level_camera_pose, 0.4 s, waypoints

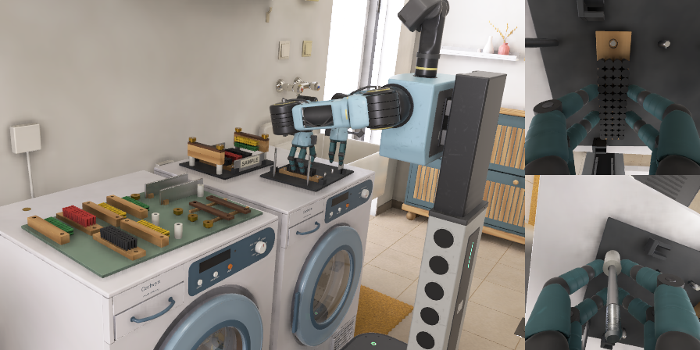R 312 526 1877, 0 100 0, -25 0 -97, 13, tips 19 -15 131, 19 15 130, -19 6 128, -19 -6 128. L 170 524 1756, 0 100 0, 56 0 83, 29, tips 19 23 130, 19 -22 131, -19 -22 131, -19 23 131. Base. Camera 1420, 2 30 95, 100 -6 0
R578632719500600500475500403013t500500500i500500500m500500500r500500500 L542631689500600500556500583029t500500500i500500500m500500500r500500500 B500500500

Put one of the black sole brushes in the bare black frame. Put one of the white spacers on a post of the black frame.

R578632719500600500475500403027t500493500i500508500m500511502r500489502 L542631689500600500556500583036t500503500i500497500m500497500r500503500
